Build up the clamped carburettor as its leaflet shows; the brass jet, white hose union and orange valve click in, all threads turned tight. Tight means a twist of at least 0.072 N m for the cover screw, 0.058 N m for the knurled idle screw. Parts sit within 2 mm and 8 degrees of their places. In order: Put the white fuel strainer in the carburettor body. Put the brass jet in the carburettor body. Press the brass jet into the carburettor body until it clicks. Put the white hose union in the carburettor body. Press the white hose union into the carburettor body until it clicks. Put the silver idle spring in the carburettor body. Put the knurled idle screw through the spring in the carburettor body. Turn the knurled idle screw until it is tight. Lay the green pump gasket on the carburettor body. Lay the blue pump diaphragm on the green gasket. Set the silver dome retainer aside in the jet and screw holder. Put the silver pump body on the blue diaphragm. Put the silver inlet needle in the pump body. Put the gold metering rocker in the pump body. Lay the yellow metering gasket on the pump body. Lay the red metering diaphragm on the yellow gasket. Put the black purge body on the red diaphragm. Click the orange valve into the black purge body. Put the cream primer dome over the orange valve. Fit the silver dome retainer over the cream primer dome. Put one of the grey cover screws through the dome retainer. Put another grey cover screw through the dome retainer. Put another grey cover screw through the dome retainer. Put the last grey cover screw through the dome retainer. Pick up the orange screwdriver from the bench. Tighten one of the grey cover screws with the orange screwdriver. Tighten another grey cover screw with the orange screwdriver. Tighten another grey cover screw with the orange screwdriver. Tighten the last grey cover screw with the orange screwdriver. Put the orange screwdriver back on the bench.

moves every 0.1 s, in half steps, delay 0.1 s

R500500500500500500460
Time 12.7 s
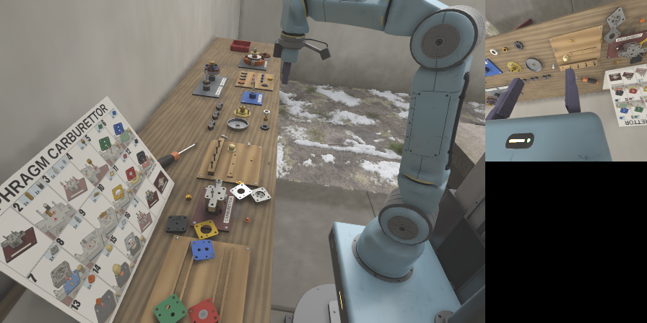C537 R532576442500600501489501401072e592527386

R495504495500496502460
R487512486501488504460
R476530473501476511460
R462554462500462516463
R452576451497454520500
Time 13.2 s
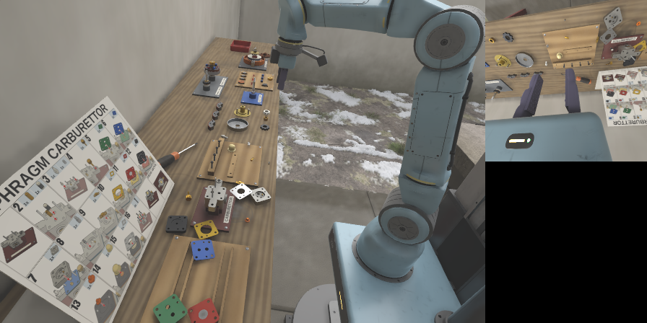C537 R528580438495600501502501400031e593526385

R446586443497448522500
R445588439494446523500
R443586438490446524500
R445586441488448522500
R447588439487446519500
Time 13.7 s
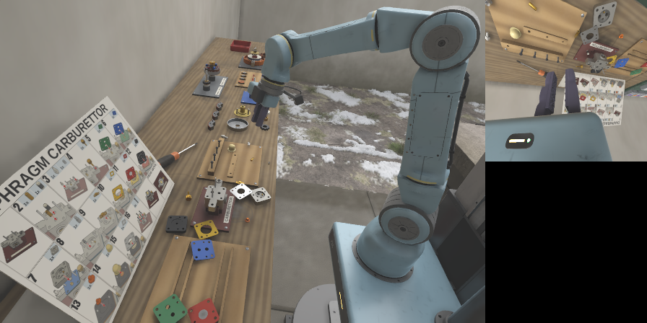C537 R514603422478597487549500413015e591527385

R448586438485446519500
R448586438483446518500
R451584438484450517500
R458580444484456513500
R468568455488468507500
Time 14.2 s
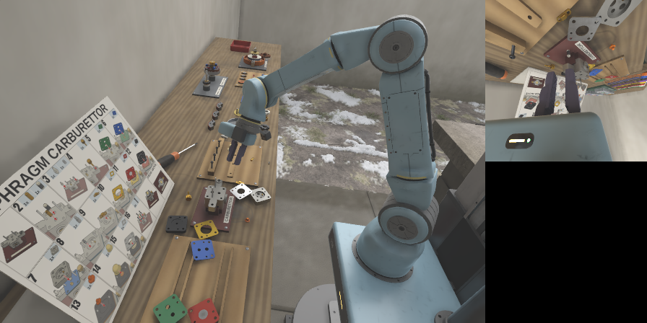C537 R500626405475589462584500446015e576533395

R479552470493484504500
R490528483
hold
R498502500
hold
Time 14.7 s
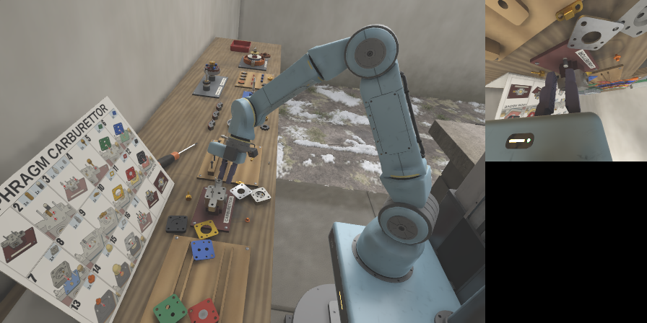C537 R496636399478587455590500455015e568539402

hold
R499504496
R499510487
R496518483500500498500
R494524482
R493524486
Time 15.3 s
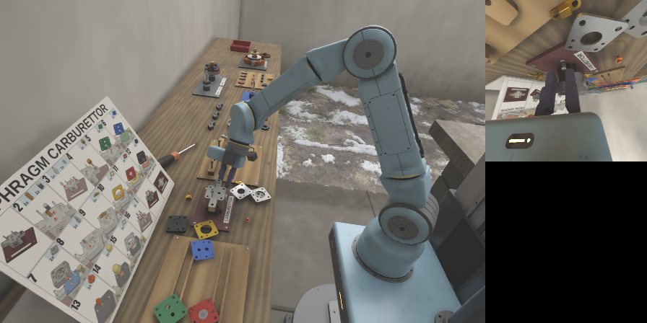C537 R496639397478587456589500455015e566540402

R496518491
R495514495
R495510497
hold
hold
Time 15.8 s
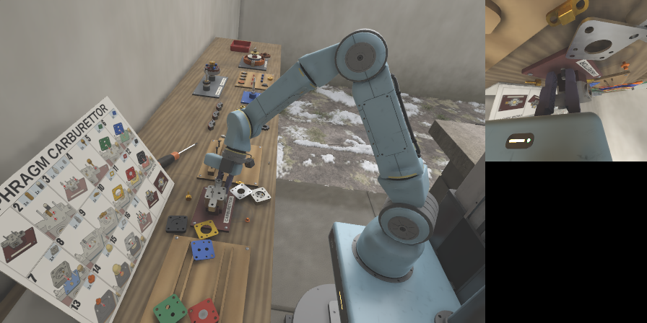C537 R494643395478587456589500455015e563542402

R500500500500500500492
hold
hold
hold
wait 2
R504486507
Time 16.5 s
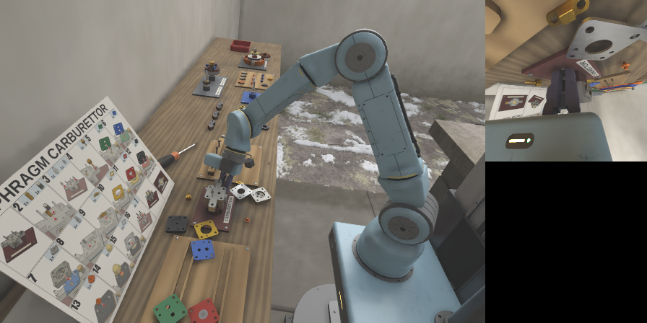C537 R494643395478587456589500455007e563542402

R508468516
R512450526
R514440528
R508444516500498500500
R500454500500496500500
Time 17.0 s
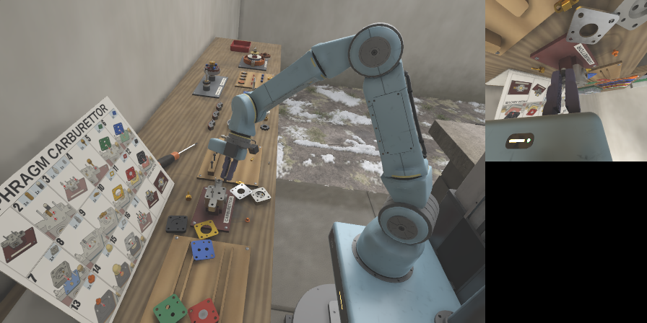C537 R497631400478587456589500455007e569538401

R486458474498490500500
R475460453498484500500
R465468442500480500500
R467478442500480498500
R478500457500486498500
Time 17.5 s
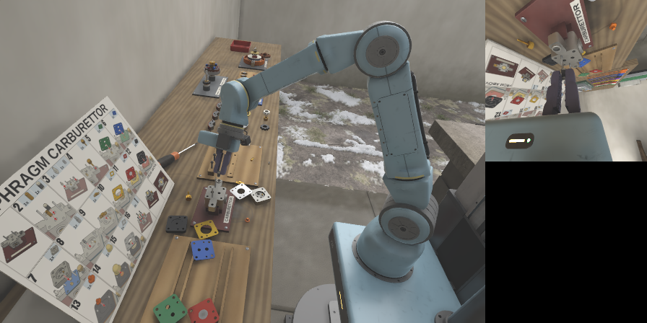C537 R491621390484587453594499467007e569537397

R486522474500492500500
R494536490
R499538498
R500524500
R500508500
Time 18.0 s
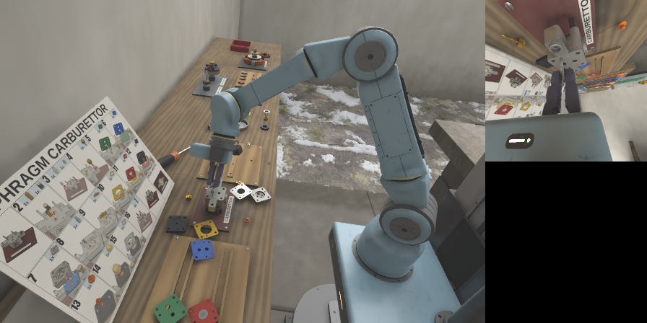C537 R489628385487587452596499472007e564540397

hold
hold
R500504494
R499506489
hold
hold
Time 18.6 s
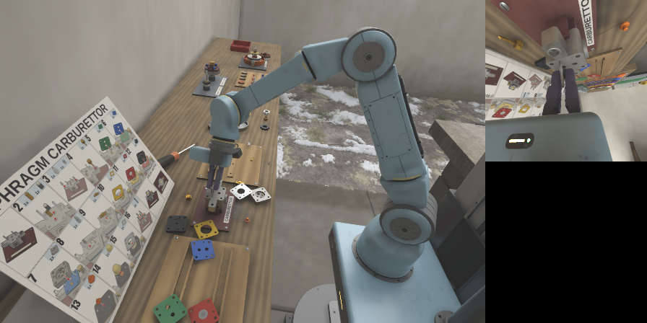C537 R489629384487587452596499472007e563540397

R500500500
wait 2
R500502500
R500504500
R500506500
hold
R500504500
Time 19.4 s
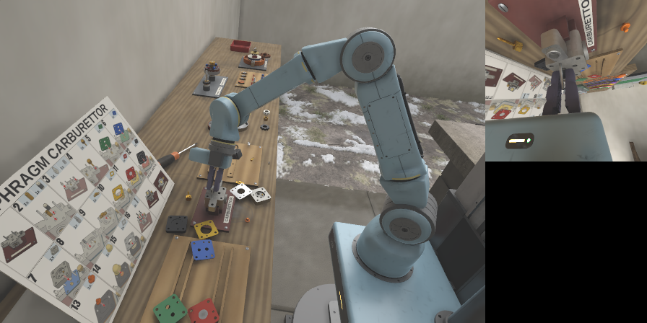C537 R489630384487587452596499472007e563540397

R500504500
R500502502
hold
R501500504
hold
R500500500
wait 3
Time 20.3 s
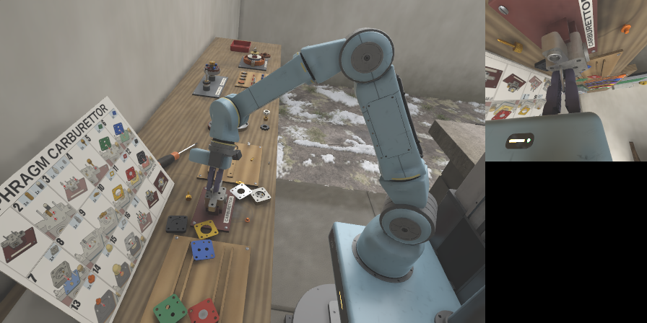C537 R489630384487587452596499472007e563540397

hold
hold
R500500500500500500507
hold
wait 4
R502498500
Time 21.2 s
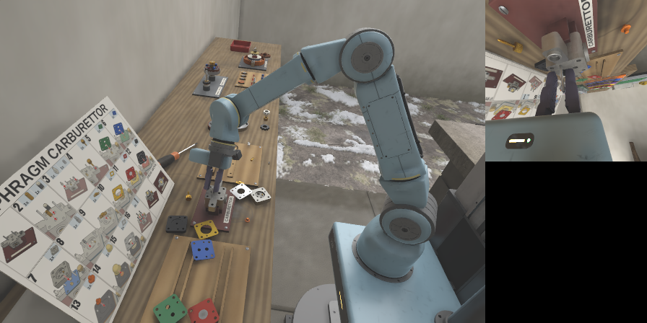C537 R489630384487587452596499472014e562540397

hold
hold
hold
hold
R501498502
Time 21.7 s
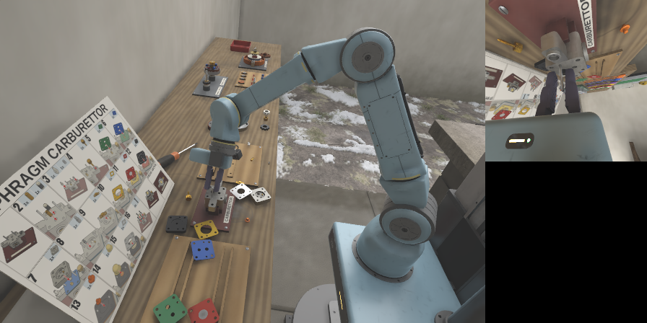C537 R489630384487587452596499472014e563540397

R502488507
R504476516
R510476525500502500500
R516486535
R526498552498506501500
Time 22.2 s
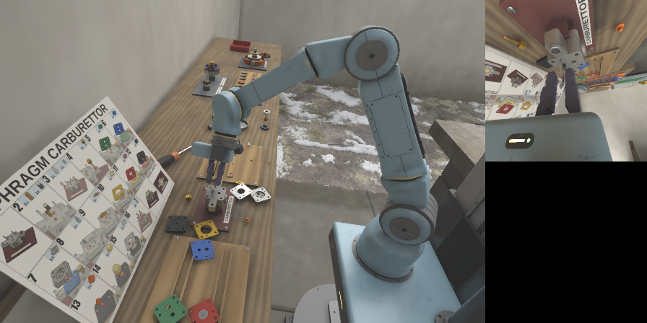C537 R490626387487587452596499472014e565539397

R536508571498508501500
R545512585498510501500
R550516591498510501500
R553516595498510501500
R551516595496510501500
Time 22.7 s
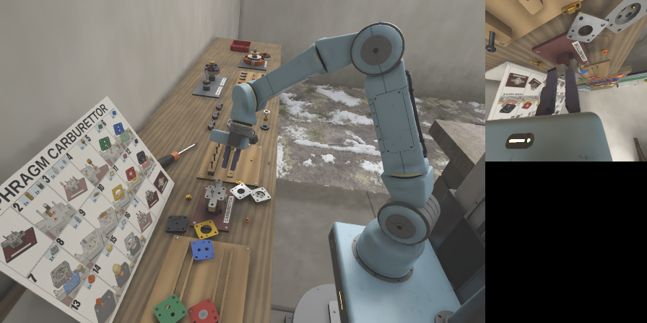C537 R500628407482586452594500465014e572538405

R552516597496512501500
R552518599498512501500
R549516593498510501500
R545516585498508501500
R538516571500508502500
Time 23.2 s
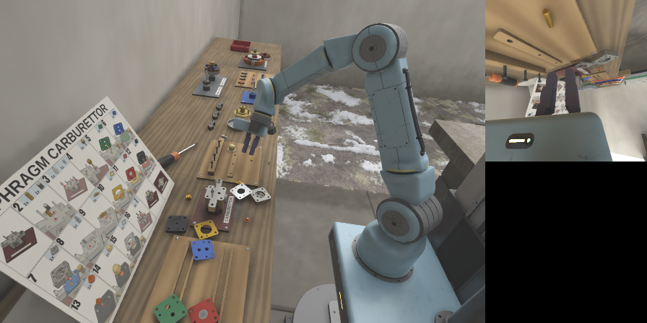C537 R514632432476584451589500455014e578541416

R527518550500506502500
R511522523500504502500
R500522502
R498514493
hold
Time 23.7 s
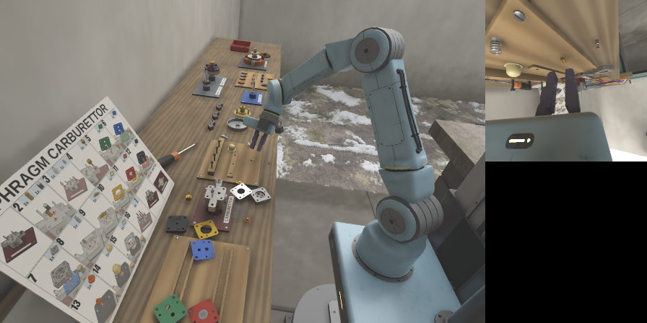C537 R520638443472583452587501451014e580544423

hold
hold
R496510493
R493520488499500498500
R491524485
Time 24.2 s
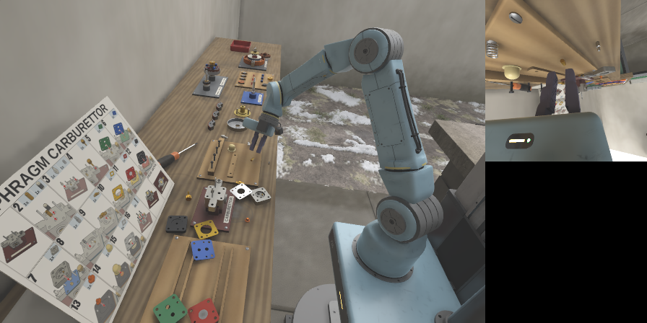C537 R519639443472583452587501451014e580545423

R492520490
R494514492
R495508497
hold
hold
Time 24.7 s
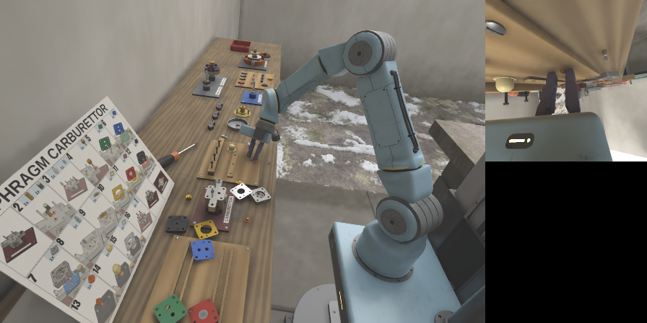C537 R518644440473583451587499451014e577547425

R500500500500500500486
hold
hold
hold
hold
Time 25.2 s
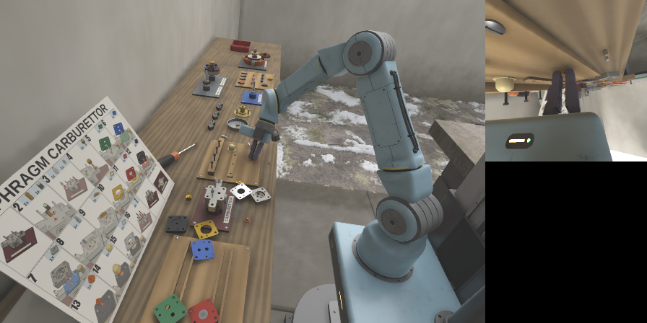C537 R517644440473583451587499451006e577547425

hold
hold
hold
R504488507502500500500
R506478508504498499500
R503476497512492495500
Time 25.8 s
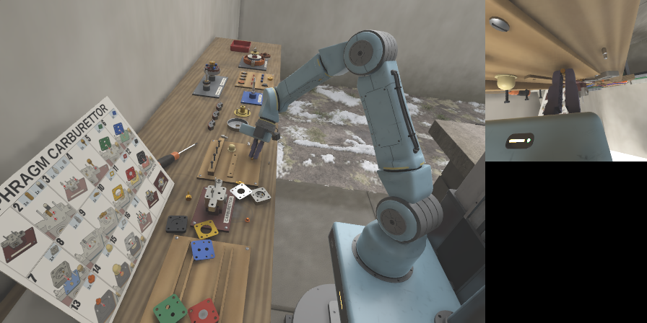C537 R518642441473584452587500451005e578546424

R493482478519484490500
R487484460530478487500
R484486449537472484500
R480484439543468484500
R478484439547468487500
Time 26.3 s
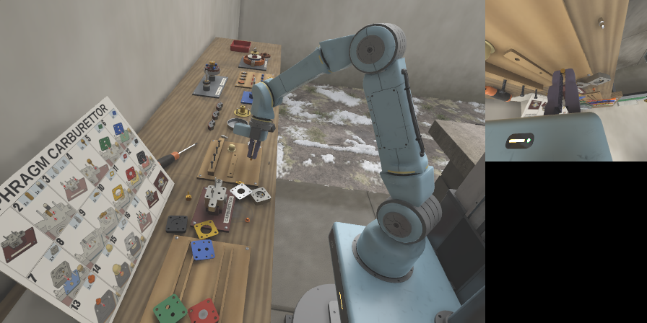C537 R515637432490595471595500469005e575540412

R478484439548466489500
R478484441548466491500
R475482442547468495500
R474480438548468499500
R474482440547468501500
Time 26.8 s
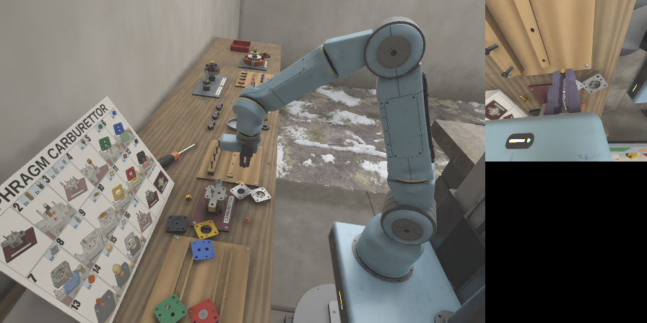C537 R509633416500599514600500499005e572534390

R471480441549468504500
R469480441548468508500
R469478441547468510500
R470478439546466514500
R468478438544468515500
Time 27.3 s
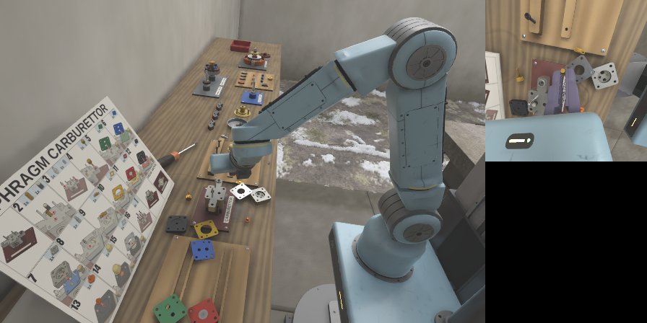C537 R501627399484583553595500530005e572532372

R469480443541470516500
R470484445539472518500
R478494457529476515500
R483506469520484511500
R491522485511492507500
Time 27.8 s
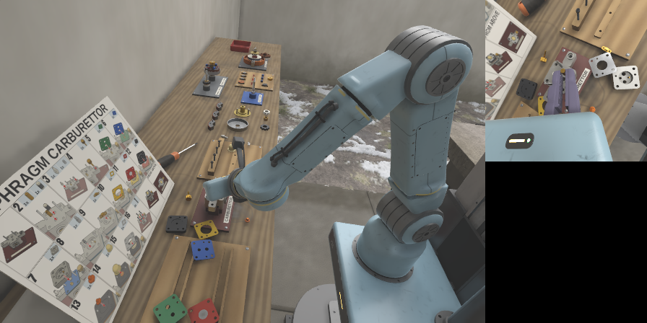C537 R494623385457559569585500553005e571533360

R497530495
R500520500
hold
R500500500
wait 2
R500502500
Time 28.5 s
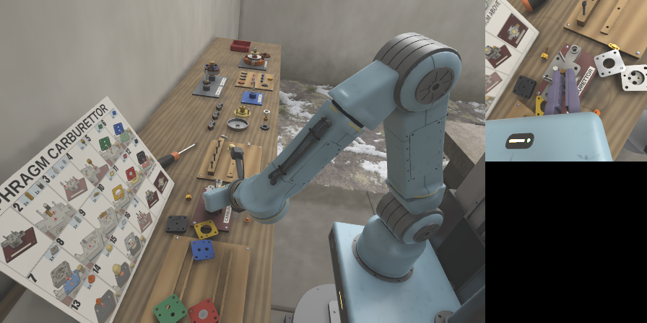C537 R493628384455556569584500555005e566535358

R499506498
R499506498
R500506498
R500506500
R500506500
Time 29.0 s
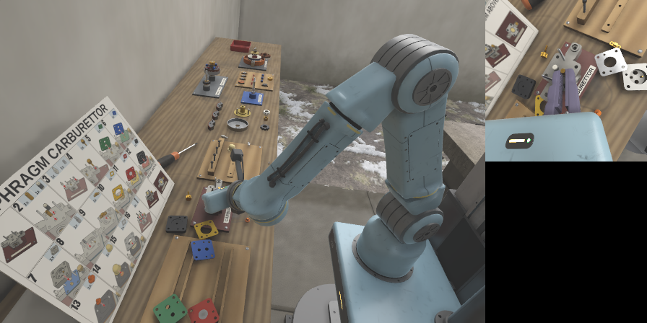C537 R493629383455556569584500555005e565536357

hold
hold
hold
R500502500498500500510
R500502500498500500505
hold
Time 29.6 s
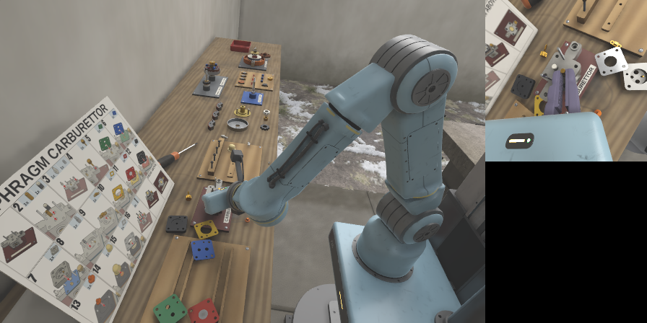C537 R493630383455556569584500555008e565536357

hold
hold
R502500500
hold
hold
hold
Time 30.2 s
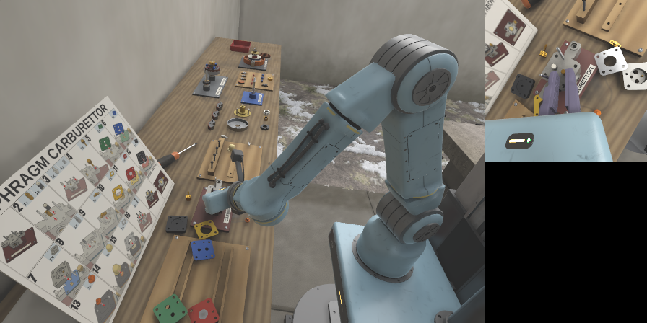C537 R493630383455556569584500555011e565536357

R507490487
R516480477
R516474477
R509474488499506498500
R505482497495518495500
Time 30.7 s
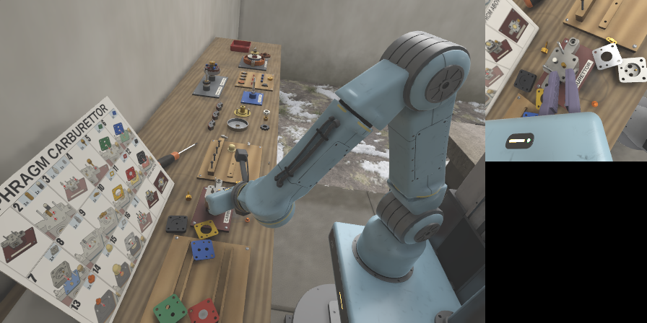C537 R496626380455556569584500555011e569534357

R503492503489530493500
R502498507483544494500
R502500507481552493500
R503502505479556495500
R503502503478558497500
